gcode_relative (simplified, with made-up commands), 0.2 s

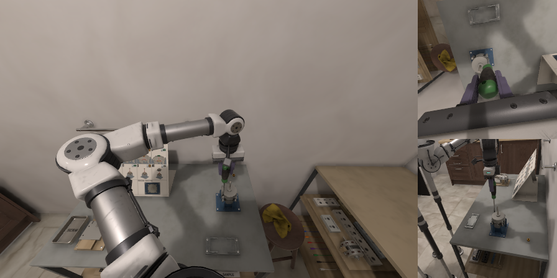R 610 -174 278, 0 0 -100, 16 99 0, 33. Base. Camera 256 -20 713, 79 -19 -58, -23 -97 0

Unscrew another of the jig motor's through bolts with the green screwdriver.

G91 G1 X-0.1 Y-0.6 Z-0.2 A-0.1 B0.0 C-25.8 S23.7
